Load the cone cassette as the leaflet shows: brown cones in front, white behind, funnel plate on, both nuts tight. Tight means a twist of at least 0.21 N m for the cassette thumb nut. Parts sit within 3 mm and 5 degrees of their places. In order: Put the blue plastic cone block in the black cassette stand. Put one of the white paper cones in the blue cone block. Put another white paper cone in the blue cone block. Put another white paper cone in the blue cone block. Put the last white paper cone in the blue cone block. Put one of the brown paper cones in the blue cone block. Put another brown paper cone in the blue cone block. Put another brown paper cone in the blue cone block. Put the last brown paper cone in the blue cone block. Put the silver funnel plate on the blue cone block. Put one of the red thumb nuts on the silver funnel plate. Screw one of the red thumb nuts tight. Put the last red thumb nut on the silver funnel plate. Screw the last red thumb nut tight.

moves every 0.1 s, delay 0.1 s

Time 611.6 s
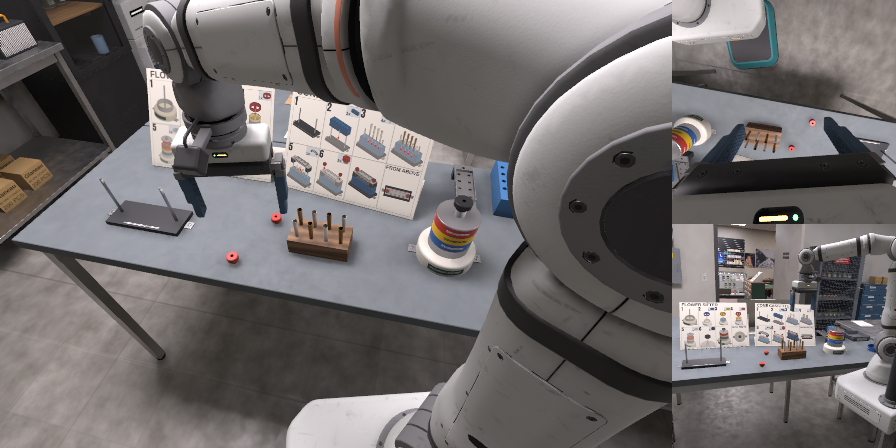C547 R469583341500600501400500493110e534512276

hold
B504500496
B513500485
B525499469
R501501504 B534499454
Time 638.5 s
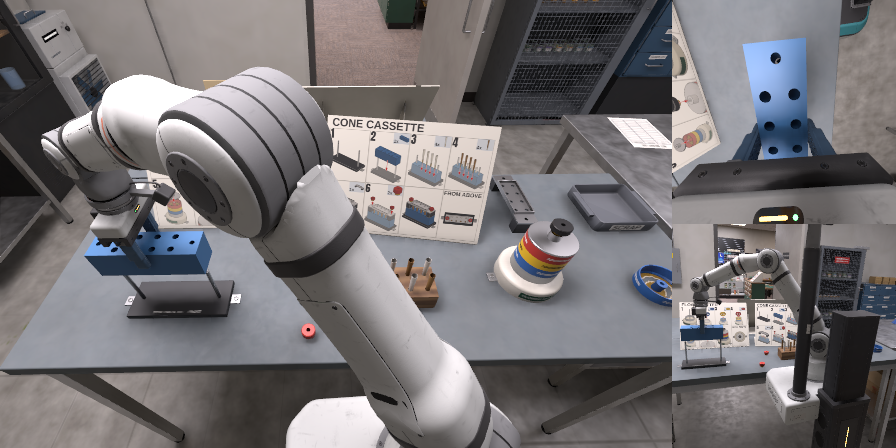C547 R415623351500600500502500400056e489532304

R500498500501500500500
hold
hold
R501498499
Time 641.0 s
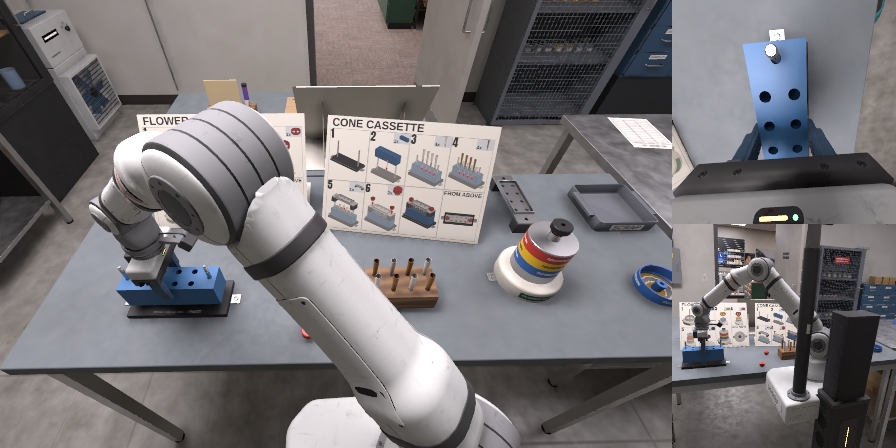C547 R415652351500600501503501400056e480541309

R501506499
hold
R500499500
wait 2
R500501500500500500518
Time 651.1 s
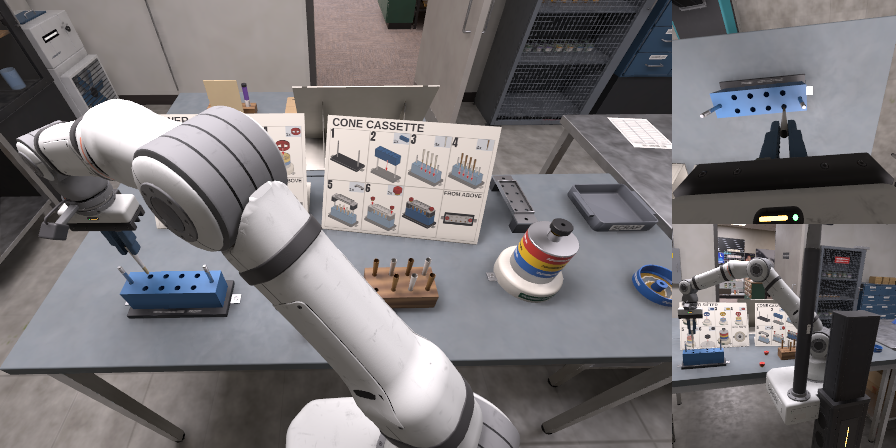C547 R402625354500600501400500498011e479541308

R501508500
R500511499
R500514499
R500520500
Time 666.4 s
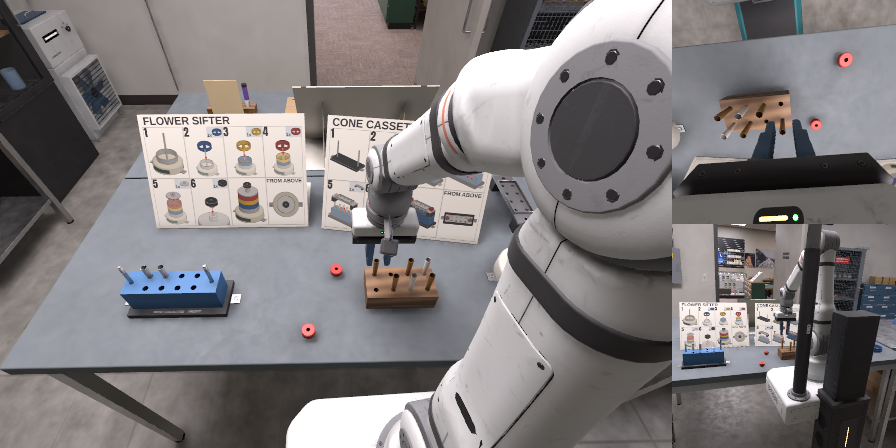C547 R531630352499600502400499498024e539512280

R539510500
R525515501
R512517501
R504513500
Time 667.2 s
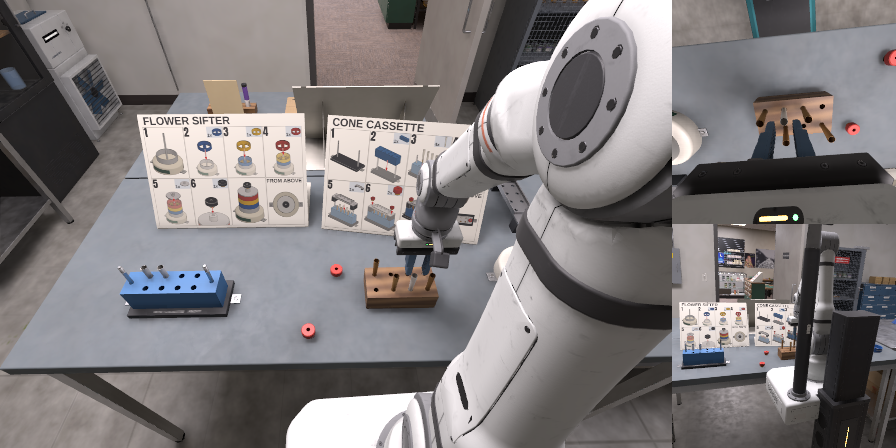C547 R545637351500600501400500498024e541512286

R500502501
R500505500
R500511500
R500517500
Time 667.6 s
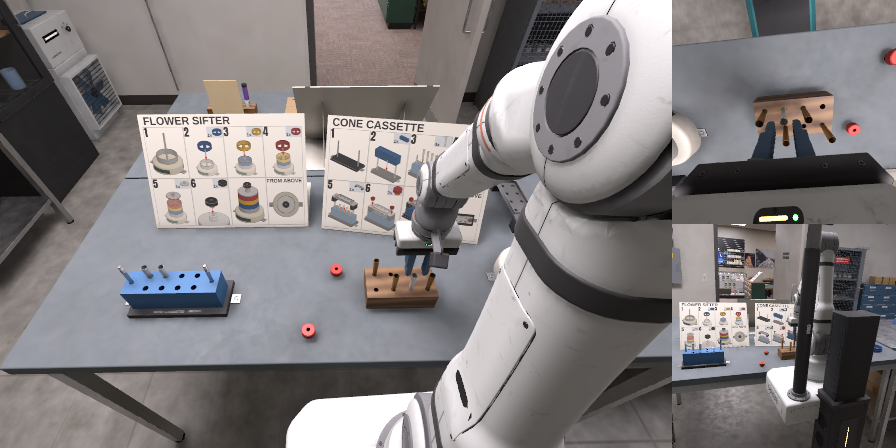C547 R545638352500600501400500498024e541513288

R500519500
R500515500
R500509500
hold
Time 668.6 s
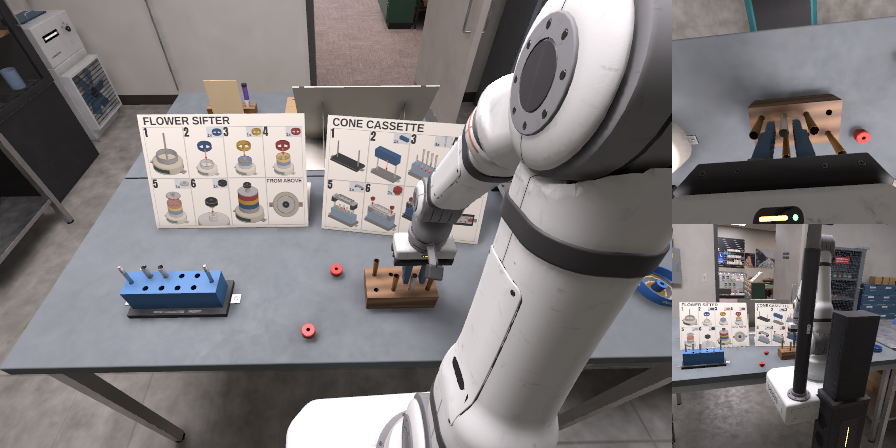C547 R545646352500600501400500498024e541514294

hold
hold
hold
hold
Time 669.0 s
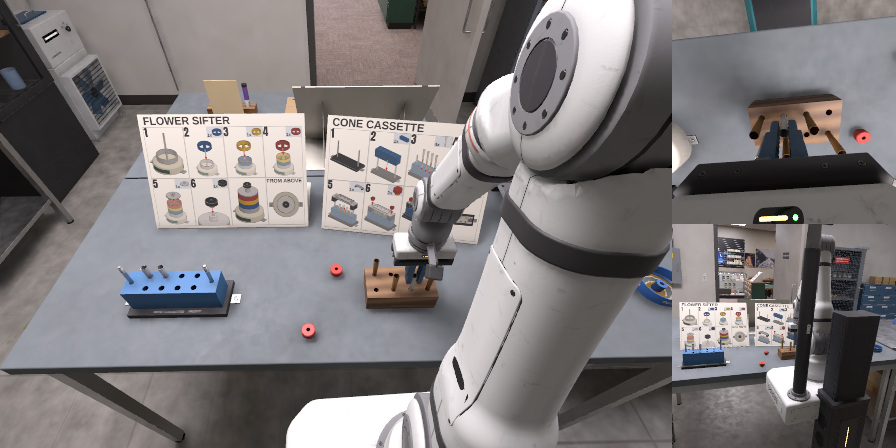C547 R545646352500600501400500498011e541514294

hold
R500493500
R500484500
R500470500
R500459499
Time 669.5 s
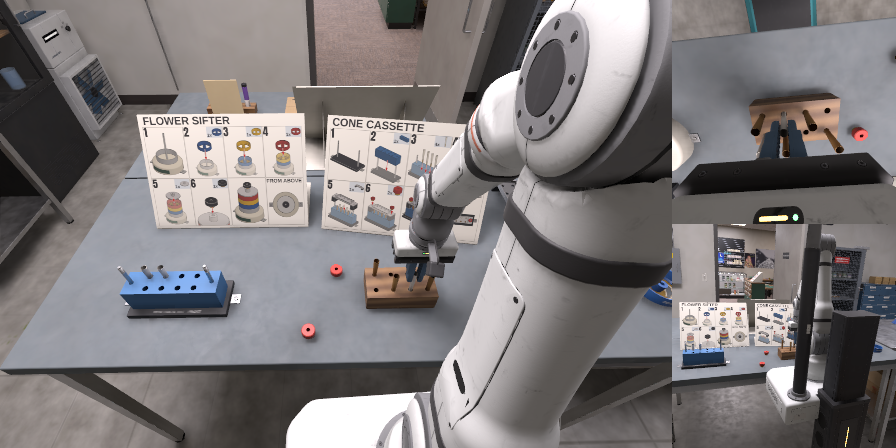C547 R545641352500600501400500498011e541513288

R497451500
R492448500
R480451501
R469458501
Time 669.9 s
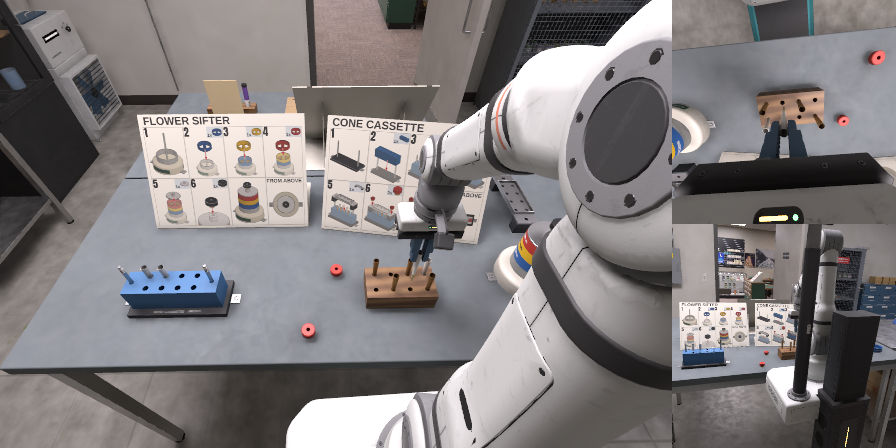C547 R543621352500600502400500498011e540511272

R458470502
R451482502
R446492502
R444498502
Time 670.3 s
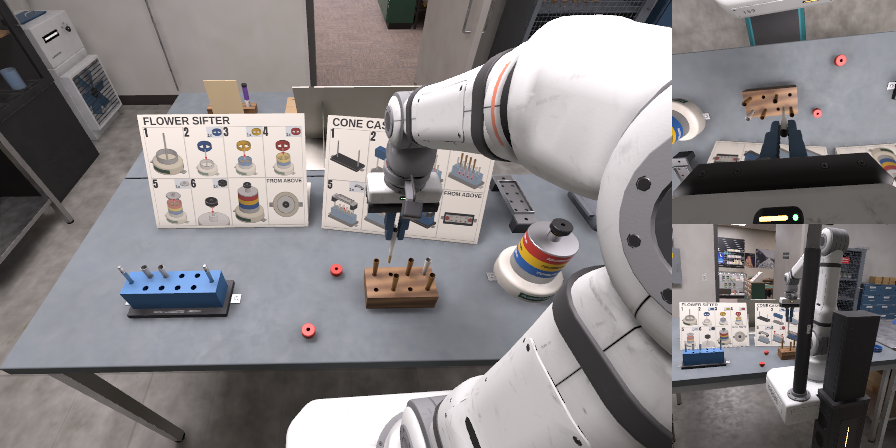C547 R522609352501600502400501498011e540511269

R444501502
R444501502
R444501502
R443501502
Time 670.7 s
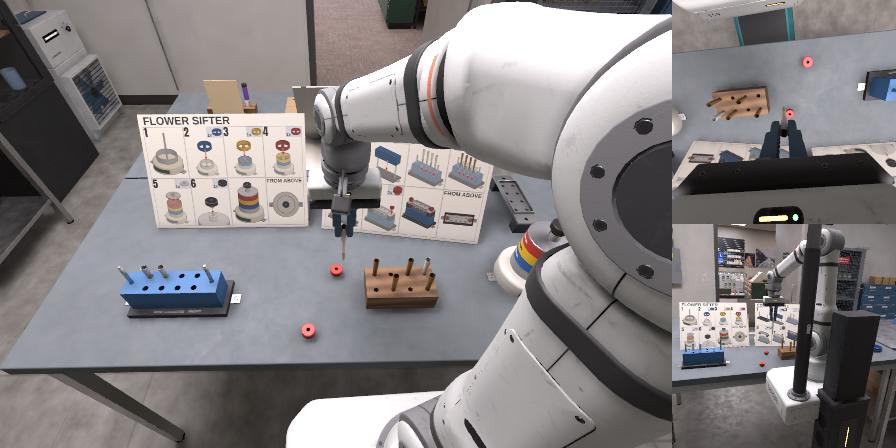C547 R502609353501600502400501498011e536512277

R443501502
R444501502
R444501502
R444501502
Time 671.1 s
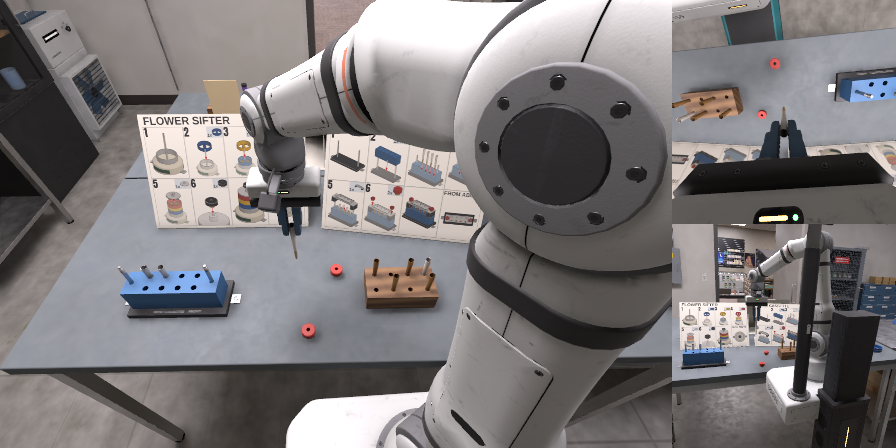C547 R478609353500600501400500498011e528513286

R443502502
R444502502
R444501502
R444501502
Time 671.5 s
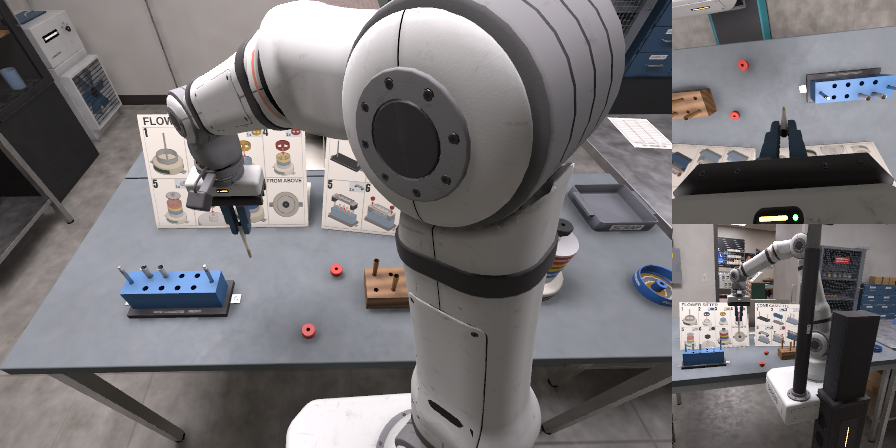C547 R455609354500600501400500498011e515517294

R444501502
R445503502
R448508502
R454515502
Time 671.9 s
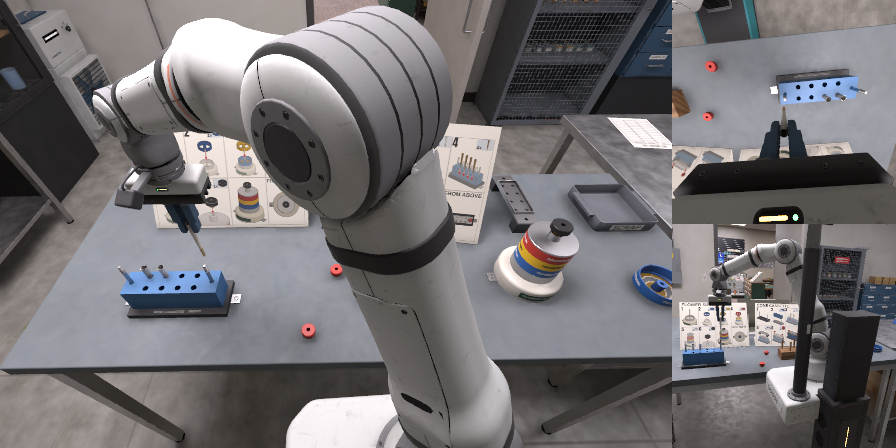C547 R429610355500600501400500498011e500525301

R467527501
R481535501
R492531500
R498521500
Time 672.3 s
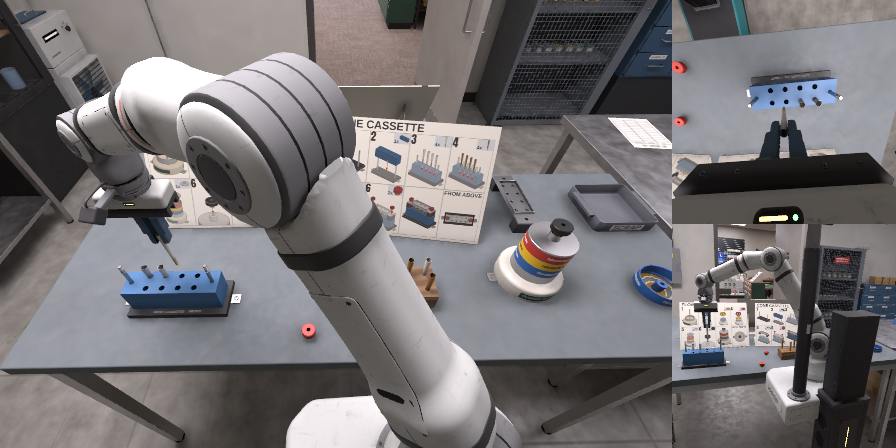C547 R419621355500600501400500498011e491531305

R500510500
hold
hold
hold
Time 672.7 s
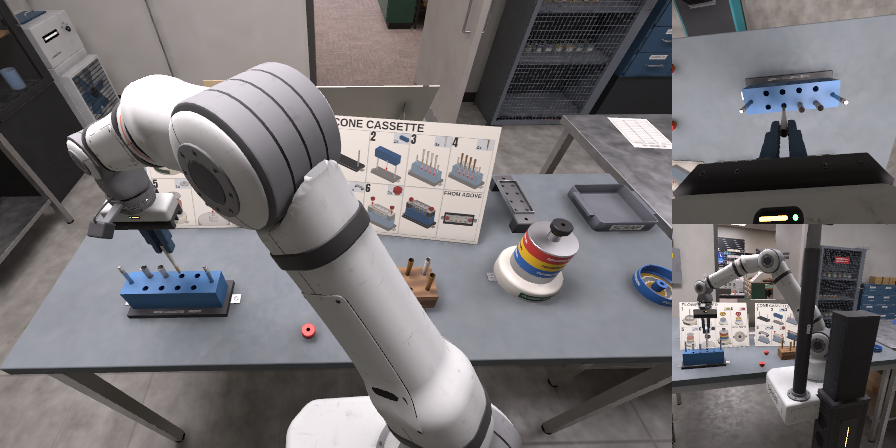C547 R419624355499600501400499498011e490532305

R500504500
R500508500
R500512500
R500513500
R501519500
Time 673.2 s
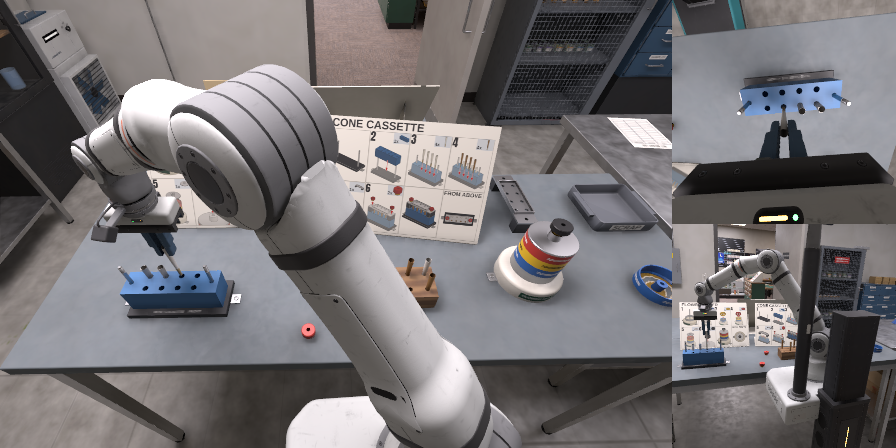C547 R419629355499600501400499498011e489533306

R500525500
R500528500
R500526499
R500519499
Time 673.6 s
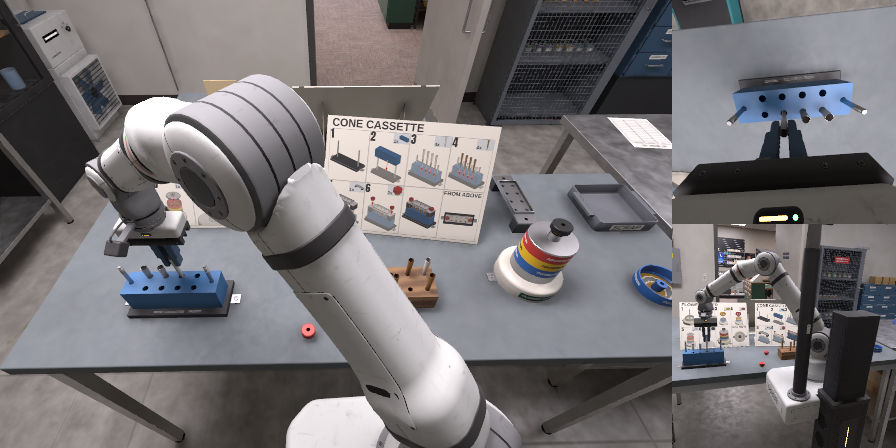C547 R419639355499600501400499498011e486536308

R500512500
R501506500
hold
R500500500
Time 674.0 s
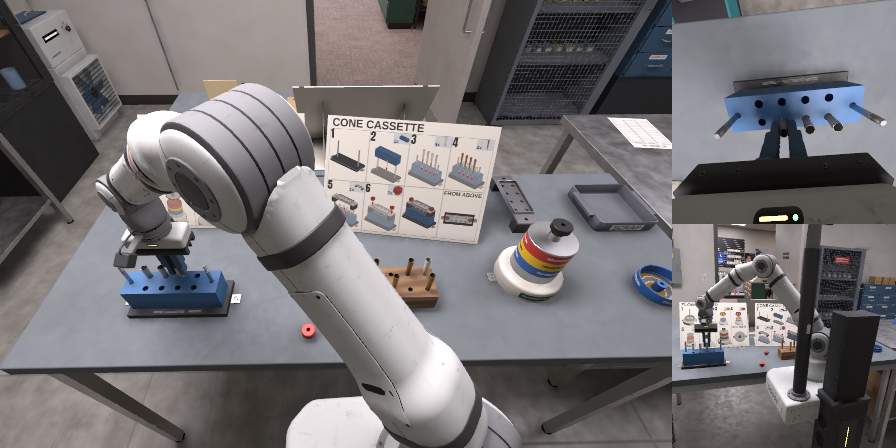C547 R419643355499600501400499498011e485537309

hold
R500500500500500500513
hold
hold
hold
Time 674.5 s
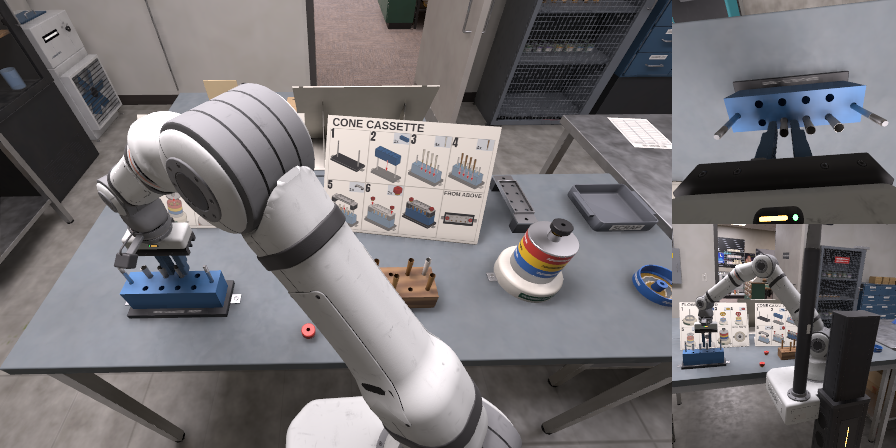C547 R419643355499600501400499498024e485537309

R500498500
R500493500
R500485500
R504473500
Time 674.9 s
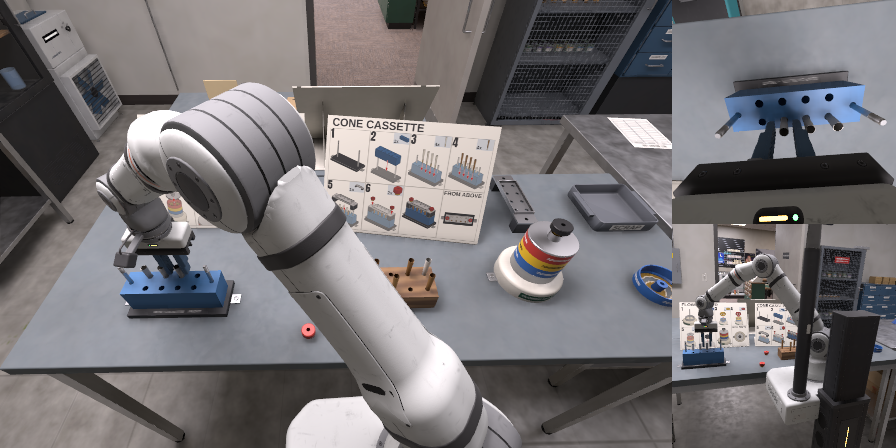C547 R419642355499600501400499498024e486536308

R510465500
R523469501
R536480501
R547491502
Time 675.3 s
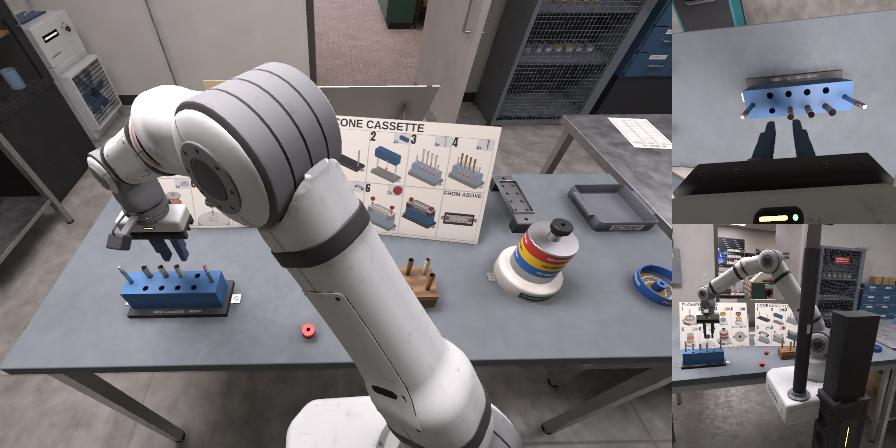C547 R426629356499600501400499498024e495529305

R553497502
R556500502
R556501502
R556501502
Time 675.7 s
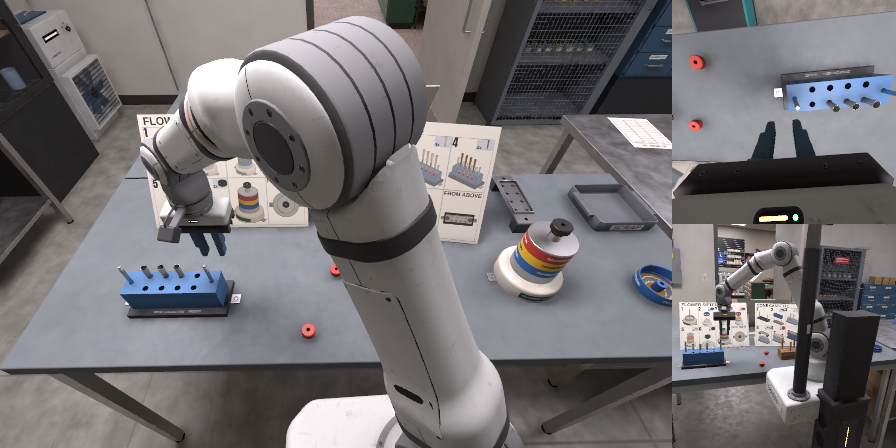C547 R448628356499600501400499498024e509521301

R556500502
R556500503
R556500503
R555500503
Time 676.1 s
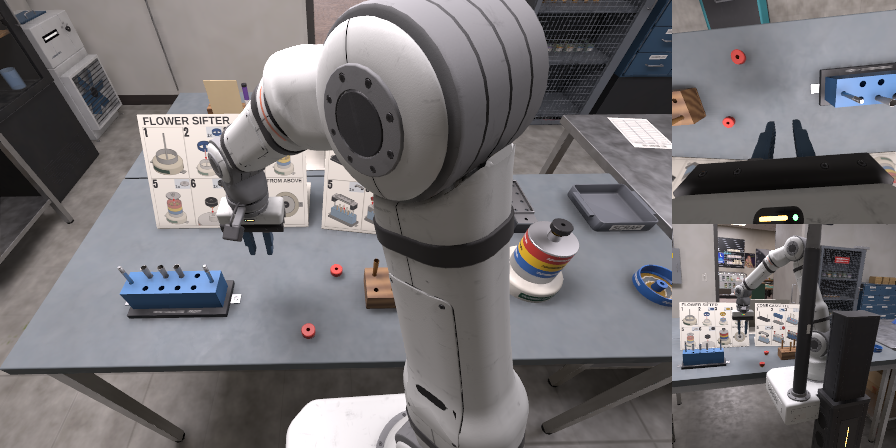C547 R472629358499600501400499498024e521517296

R555500502
R556501502
R556501503
R556500503
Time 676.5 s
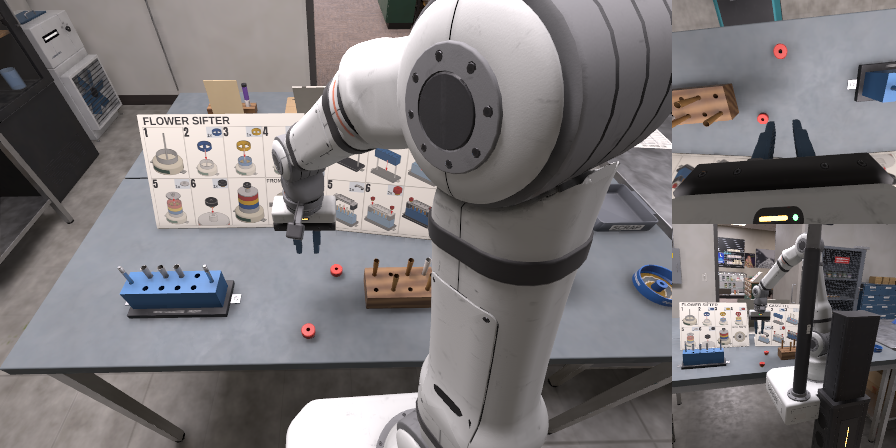C547 R495629359499600501400499498024e530514292

R556500503
R556500503
R556501503
R556501503
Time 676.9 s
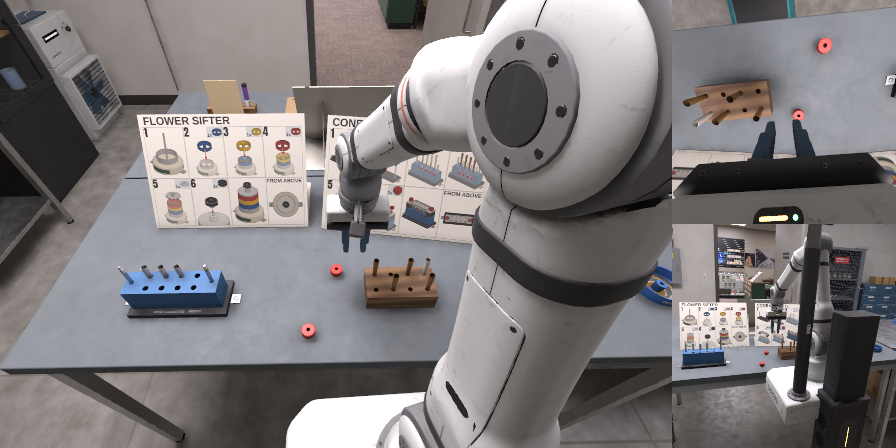C547 R519629360499600501400499498024e536513288

R556500503
R556500503
R554501503
R545507503
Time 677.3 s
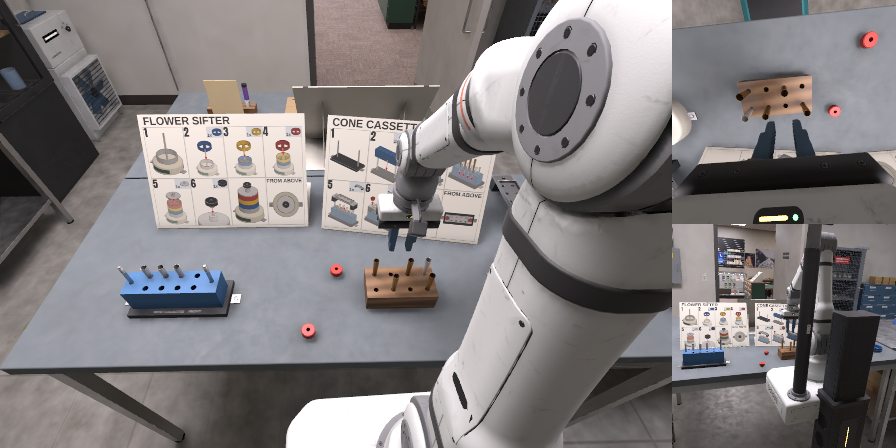C547 R545630361499600501400499498024e541513288

R533513502
R519517502
R508516501
R501510500
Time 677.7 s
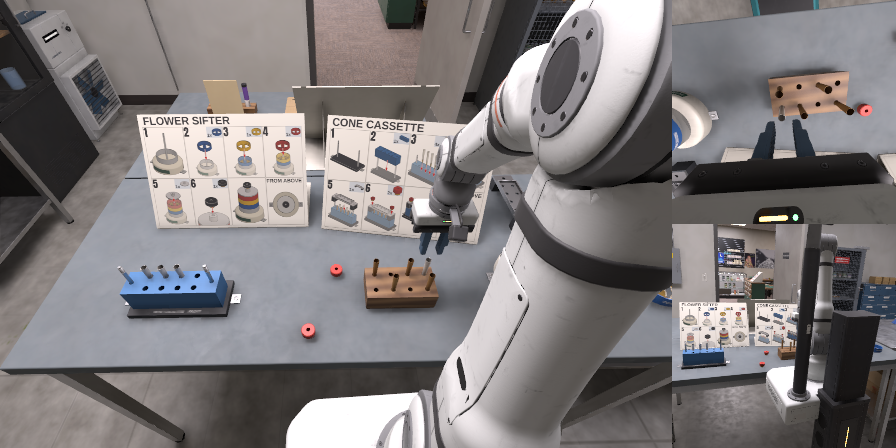C547 R555636362500600501400500498024e544514294

R500503500
hold
hold
hold
hold
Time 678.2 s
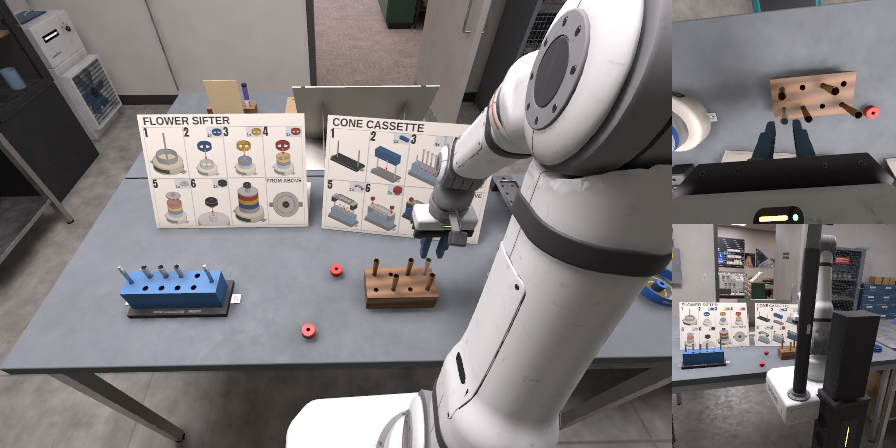C547 R555637362500600501400500498024e544514295

R500504500
R500509500
R500515500
R500519500
R500517500
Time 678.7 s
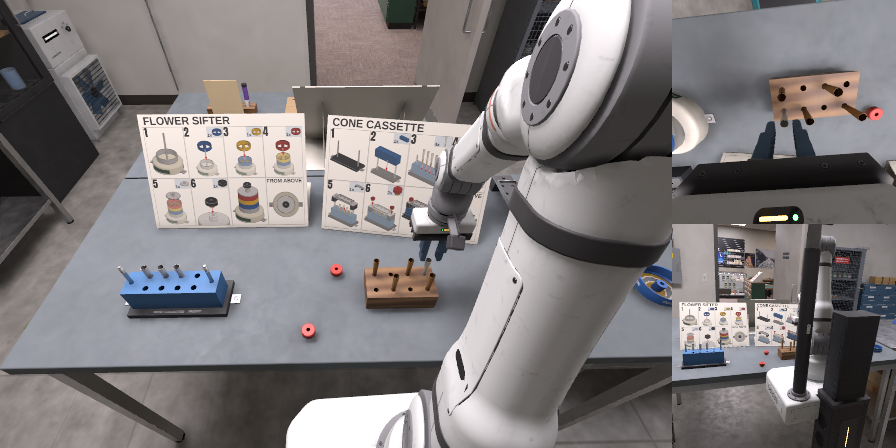C547 R555641362500600501400500498024e545516299

R500512500
hold
R500501500
R500500500
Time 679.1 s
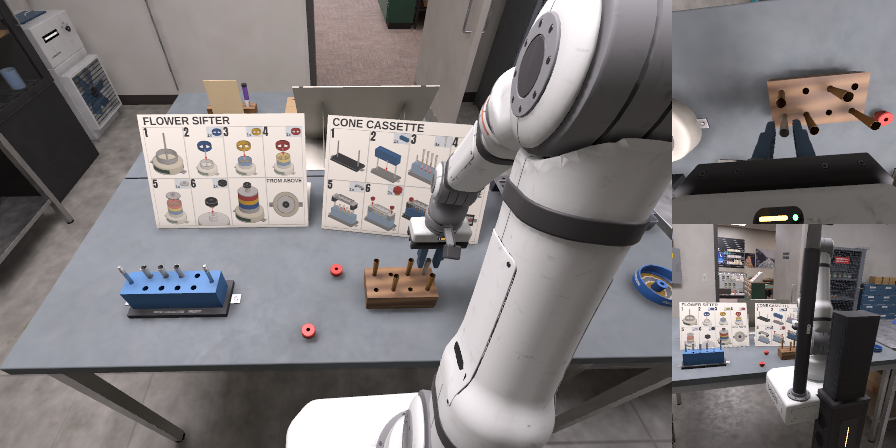C547 R555646362500600501400500498024e545516302

R500500500500500500485
hold
hold
hold
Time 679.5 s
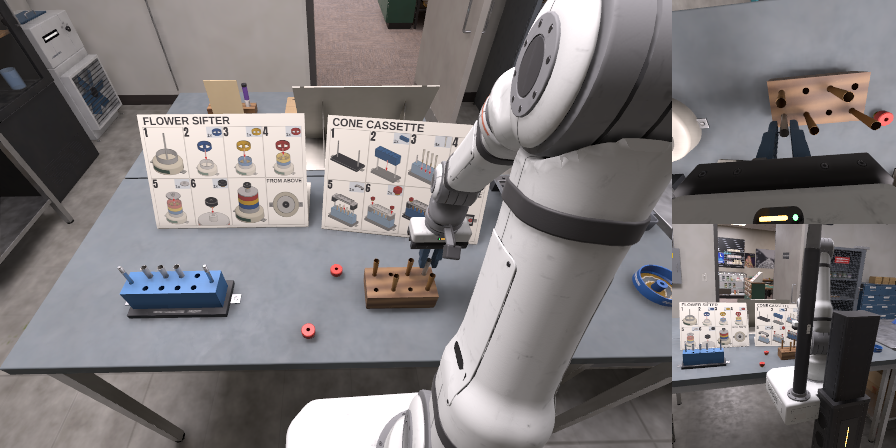C547 R555646362500600501400500498012e545517302

hold
hold
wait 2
R500493500
R500485500
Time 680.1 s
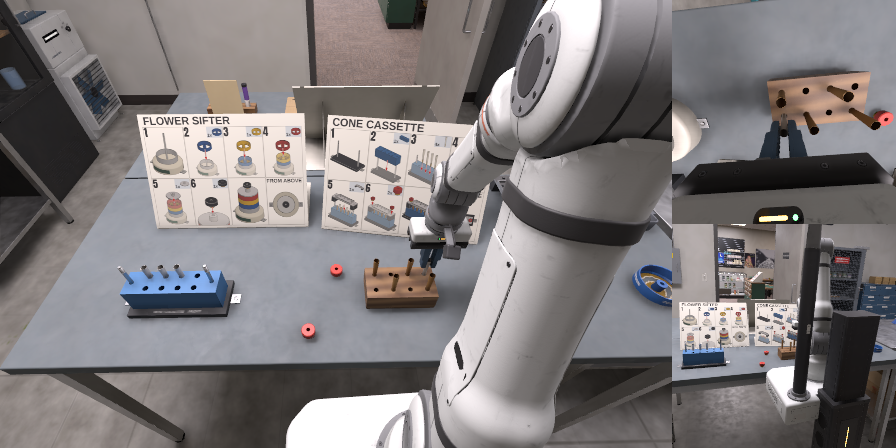C547 R555645362500600501400500498011e545516301

R500470500
R499459499
R496450500
R491448500
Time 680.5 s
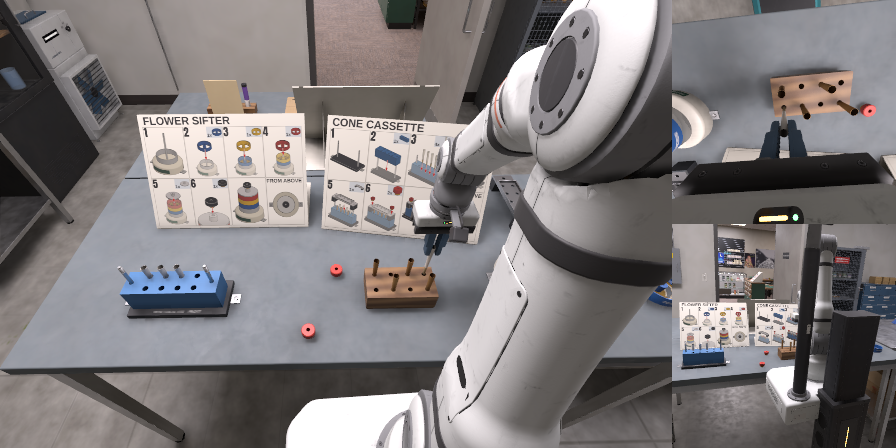C547 R554629362500600502400500498011e543513289

R480452499
R469459498
R457471498
R450482498
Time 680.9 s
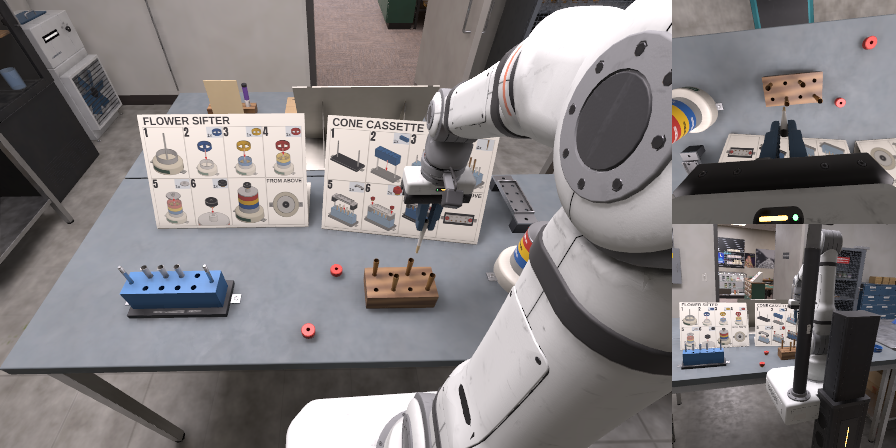C547 R542611361501600502400501498011e540512277

R446492498
R445497498
R444501497
R444501497
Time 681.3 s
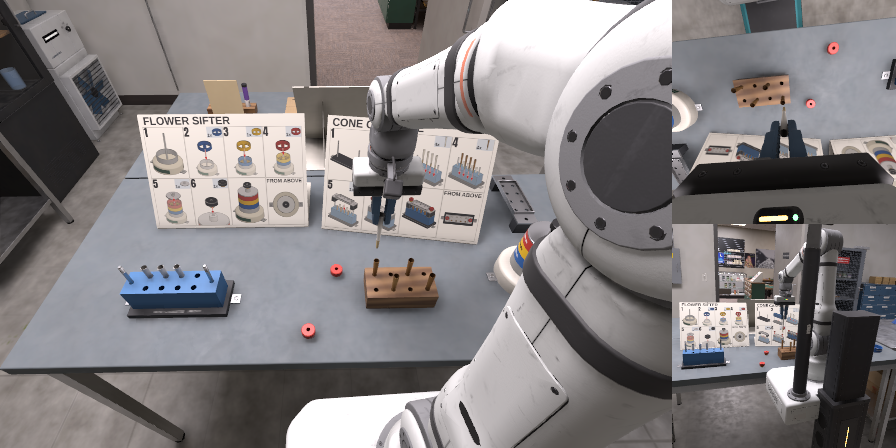C547 R516609360501600501400501498011e538512277

R444501498
R444501498
R443502498
R443501497
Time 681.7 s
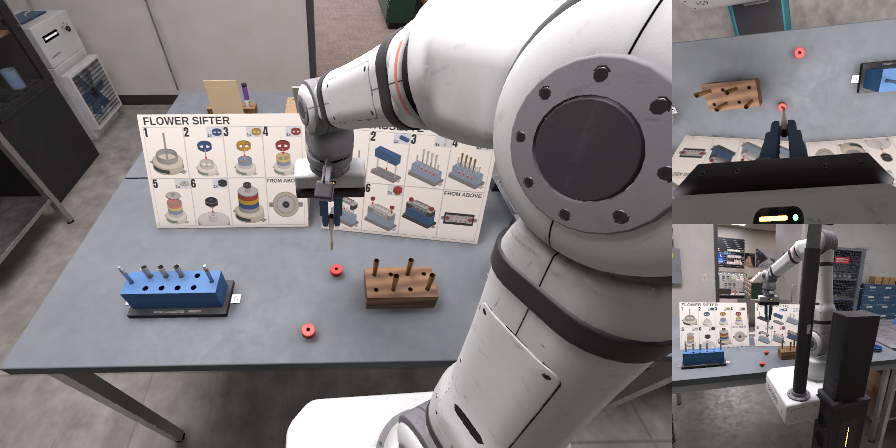C547 R496609359501600501400501498011e534512283

R444501497
R444501498
R444502498
R443502498
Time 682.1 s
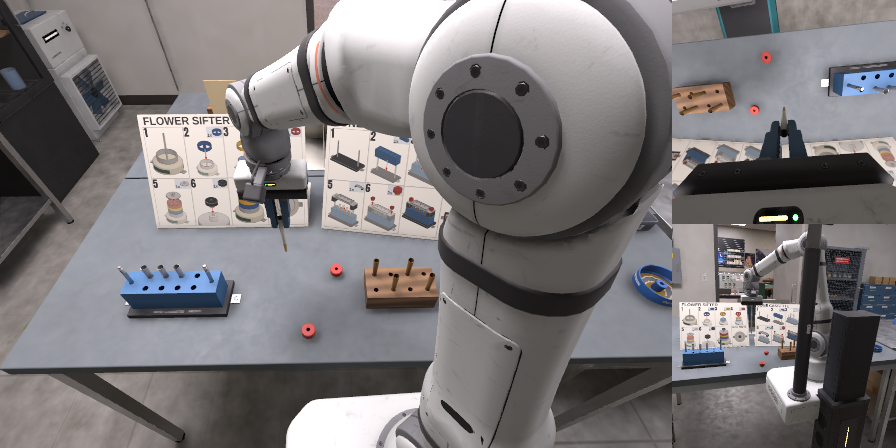C547 R472609357500600501400500498011e525514289

R443501498
R444501498
R444502497
R444503497
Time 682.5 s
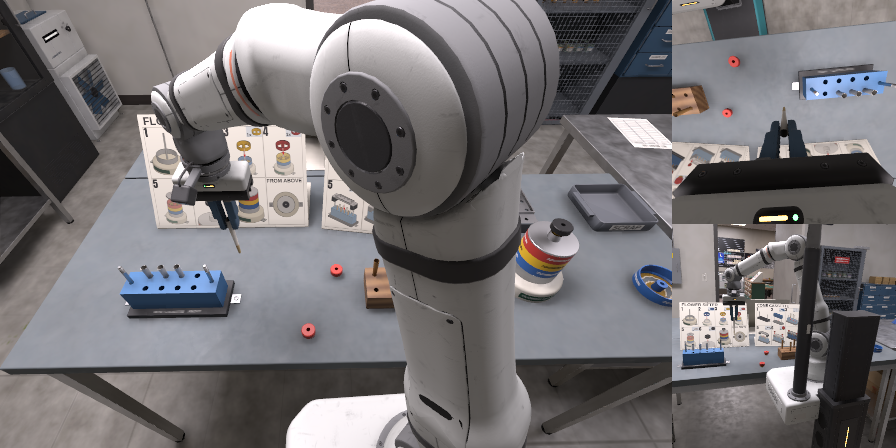C547 R446609356500600501400500498011e512519296

R447507498
R454514498
R467526499
R480535499
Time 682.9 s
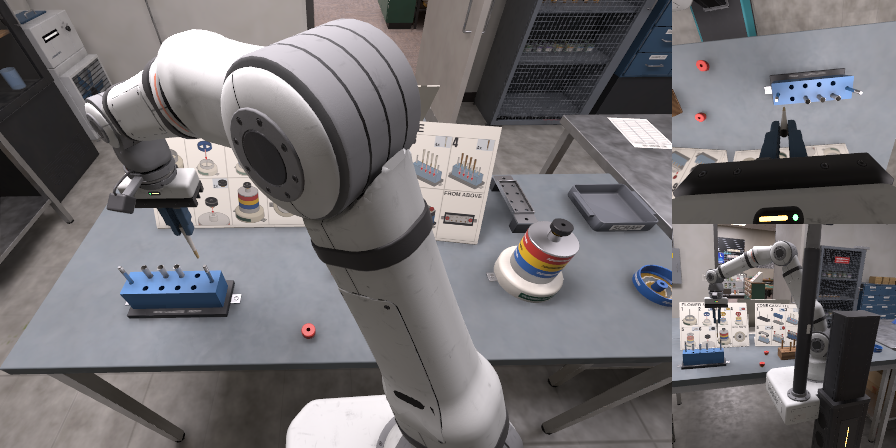C547 R430614355500600501400500498011e500525302

R491531500
R498521500
R501510500
hold
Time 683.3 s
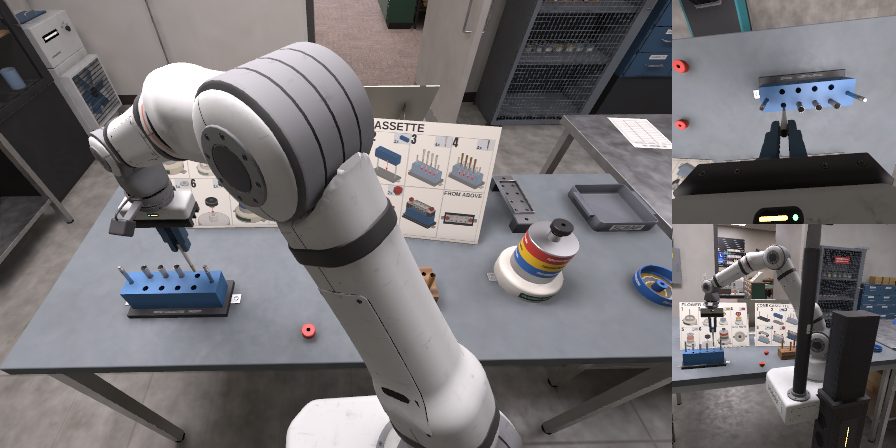C547 R428624355499600501400499498011e496528304

hold
hold
R500504500
R500508500
R500512500
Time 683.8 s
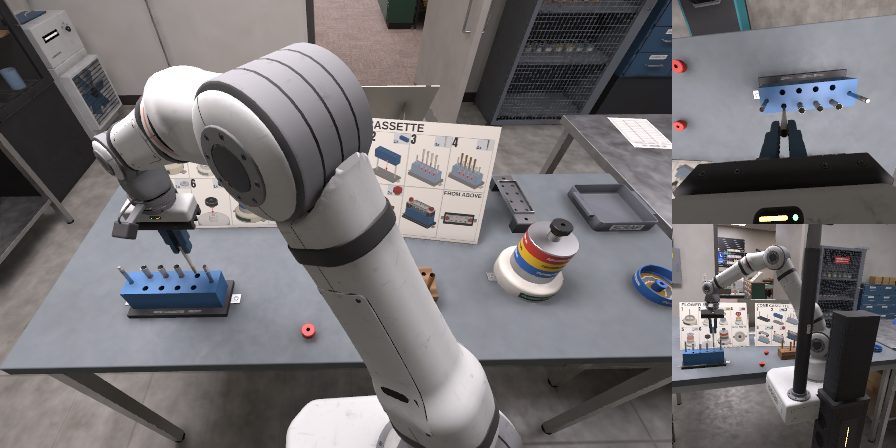C547 R428626355499600501400499498011e495528304

R500513500
R500519500
R500525499
R500528499
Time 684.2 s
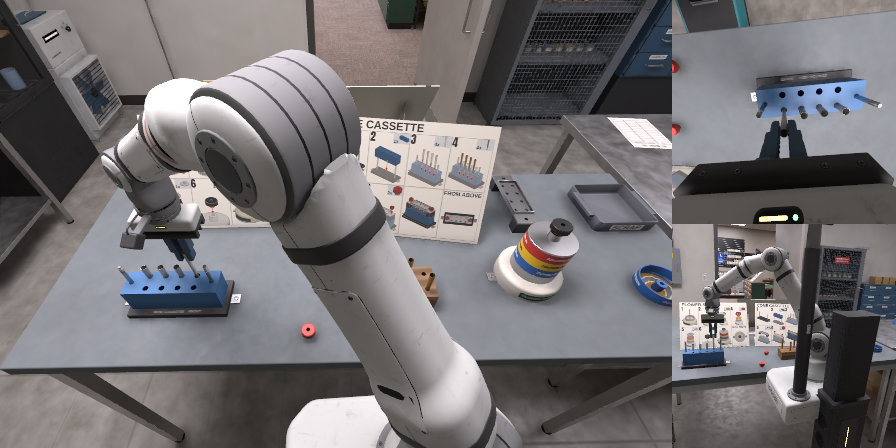C547 R428636355499600501400499498011e493530306

R500525500
R500519500
R500513500
R500506500
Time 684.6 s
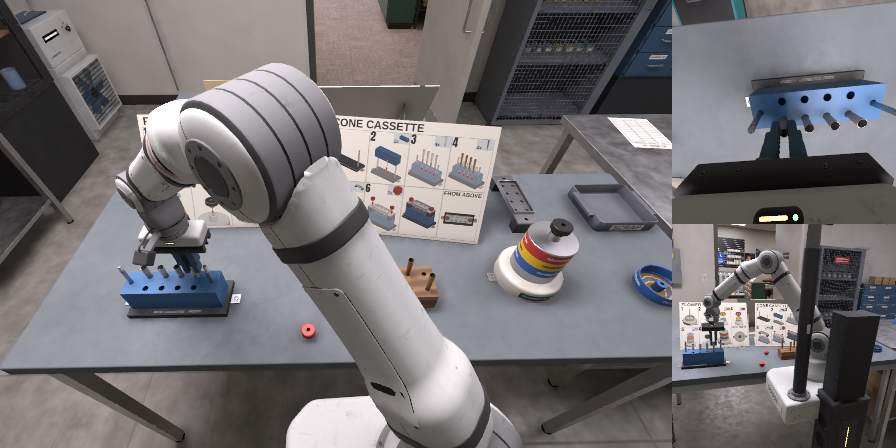C547 R427643355499600501400499498011e490533308

hold
hold
R500500500500500500513
hold
hold
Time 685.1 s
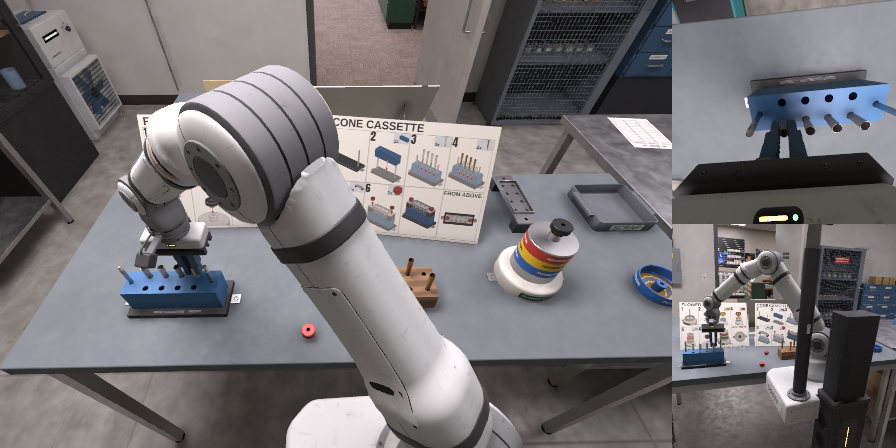C547 R427643355499600501400499498012e490533308

hold
R500498500
R500493500
R501485500
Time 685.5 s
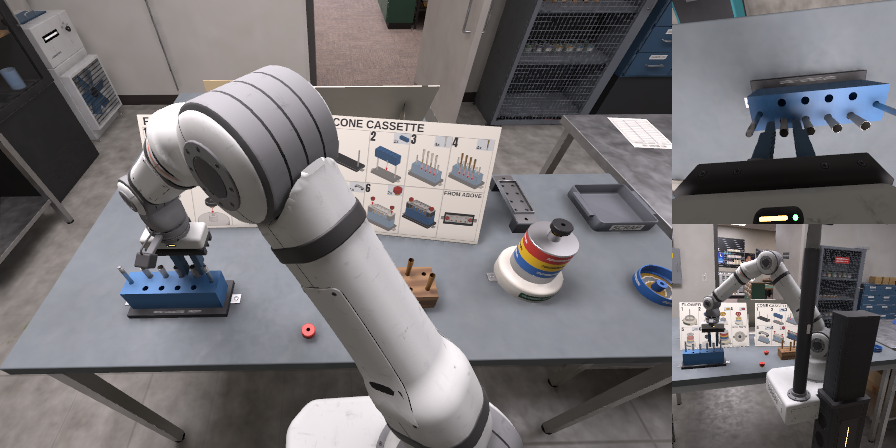C547 R427642355499600501400499498024e490533308

R504472500
R509462500
R522465501
R536475502
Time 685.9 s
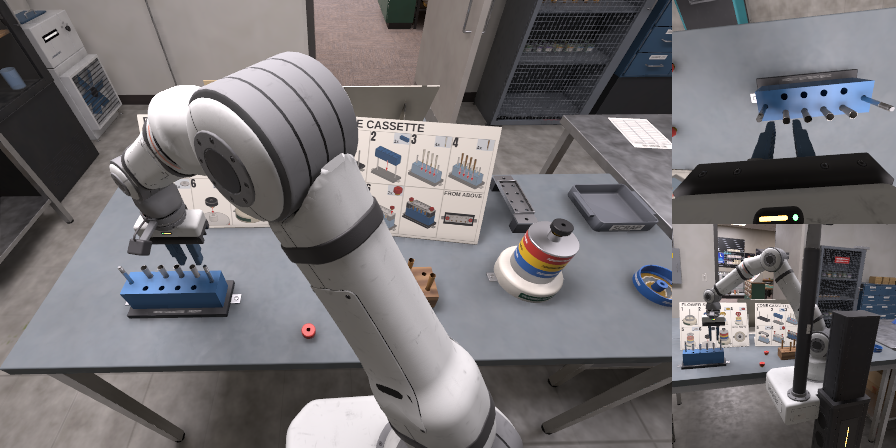C547 R430630355499600501400499498024e497527304

R547487502
R553495503
R556499503
R556500503
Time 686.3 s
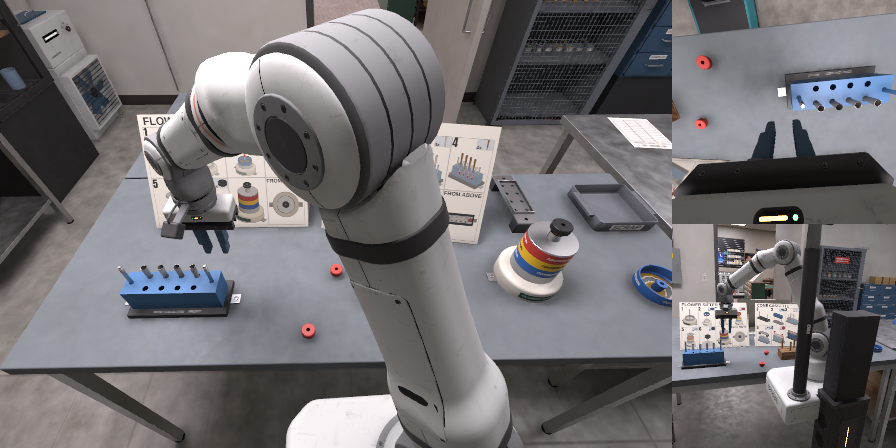C547 R450626357499600501400499498024e511520300

R556500503
R556500503
R556499503
R556499503
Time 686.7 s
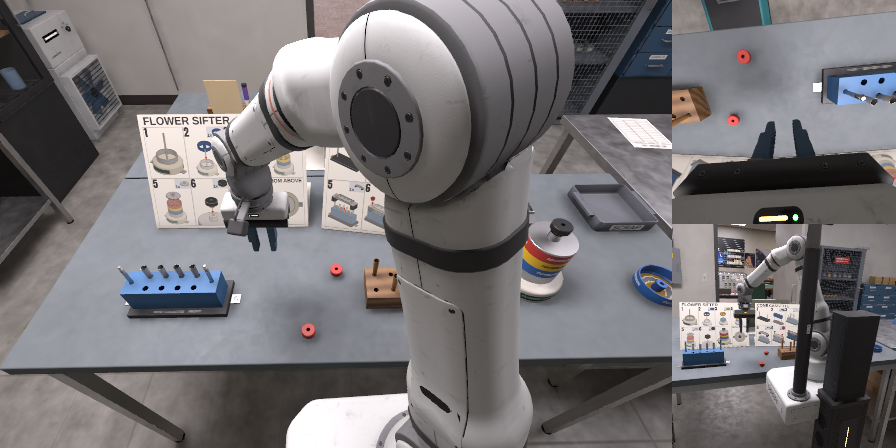C547 R474626358499600501400499498024e523516295

R556500503
R556500503
R556500504
R556500503
